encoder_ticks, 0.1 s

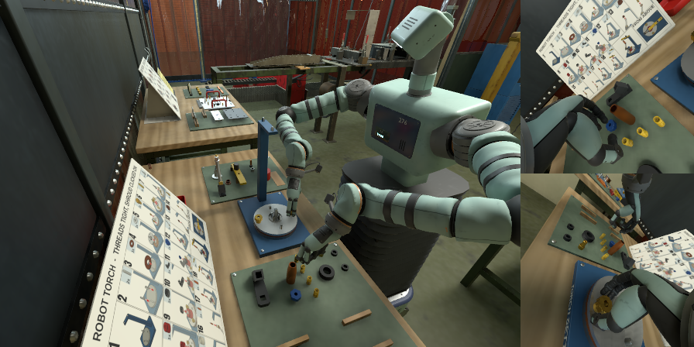R joints 69 41 -70 109 68 -67 51, 458 3 58, -1 -2 -100, 59 81 -2, 32, tips 12 18 104, 20 61 105, 5 63 105. L joints 82 70 -88 119 63 -79 117, 513 227 86, 0 0 -100, -98 -19 0, 12, tips 14 -22 90, 14 -56 91, 5 -37 62. Torso joints 210. Base. Camera 781 569 624, -28 -79 -55, -95 32 1
2830,2514,1256,3294,2821,1291,2625,32,12,18,104,20,61,105,5,63,105,2976,2845,1047,3404,2769,1153,3379,12,14,-22,90,14,-56,91,5,-37,62,210,0,0,2048

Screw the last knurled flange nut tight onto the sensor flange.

2841,2531,1252,3265,2903,1373,2436,31,13,17,104,20,61,106,5,61,106,2976,2845,1047,3405,2769,1152,3380,12,14,-22,90,14,-56,91,5,-36,62,210,0,0,2048
